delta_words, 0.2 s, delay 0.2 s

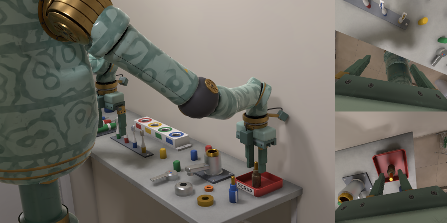R 205 603 1322, 0 100 1, 56 1 -83, 36. L -218 541 1545, -1 100 0, 68 0 -73, 110. Base. Camera 669, -2 31 95, 100 7 0

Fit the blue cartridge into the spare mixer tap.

R left 18 up 66 near 20 ccw 15 tipright 1 open 4 L right 0
